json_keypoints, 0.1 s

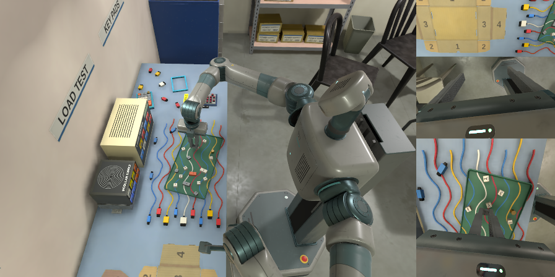R 522 -256 51, 0 0 -100, -96 29 0, 16. L 430 337 273, 0 0 -100, 0 -100 0, 128. Base. Camera 512 476 1119, -5 -58 -81, -100 10 -1
{"right": {"points": [521.8, -256.6, 170.7, 539.5, -261.5, 50.7, 504.9, -250.9, 50.6]}, "left": {"points": [430.1, 337.1, 392.7, 430.0, 263.1, 272.7, 429.8, 411.1, 272.7]}, "base": [0.0, 0.0, 0.000]}

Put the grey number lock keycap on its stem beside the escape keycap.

{"right": {"points": [509.9, -315.2, 179.4, 526.0, -319.3, 59.4, 494.1, -310.6, 59.4]}, "left": {"points": [430.1, 336.7, 392.7, 429.8, 262.8, 272.6, 429.6, 410.8, 272.8]}, "base": [0.0, 0.1, 0.000]}
